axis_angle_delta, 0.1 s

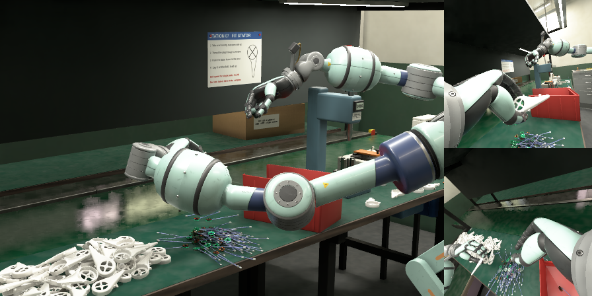R 624 204 297, -32 75 -58, 95 22 -24, 4, tips 15 33 125, 15 61 126, 6 44 74, -10 40 66. L 577 426 190, -2 -75 -66, -61 53 -59, 33, tips 15 -19 124, 24 -67 125, 6 -67 125, -10 -43 56. Camera -509 1371 539, 72 -67 -20, -68 -73 0

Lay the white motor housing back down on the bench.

right position: 0.2 -0.6 0.2; gripper: 0.4; thumb: 0.0 -0.1 0.0; index: 0.0 0.0 0.0; middle: 0.0 0.0 -0.1; ring: 0.0 0.0 0.0
left position: -0.2 1.5 -0.7; rotation: 0.95 -0.15 -0.29 9.1; gripper: 1.8; thumb: 0.1 -2.0 -0.4; index: -0.2 1.0 -0.2; middle: 0.1 0.9 -0.3; ring: 0.0 0.0 0.0
